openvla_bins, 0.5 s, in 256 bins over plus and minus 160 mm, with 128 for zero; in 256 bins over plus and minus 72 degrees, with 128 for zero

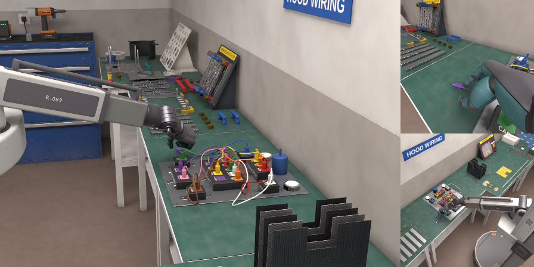R -84 41 1823, -32 60 74, 85 -17 50, 12, tips 15 26 122, 15 69 123, 6 36 87, -9 32 79, -18 32 71. Base. Camera 678, 0 -95 -33

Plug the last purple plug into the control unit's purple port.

133 136 157 128 128 128 24 128 129 128 128 127 128 128 127 127 128 128 127 128 128 128 128 128 128
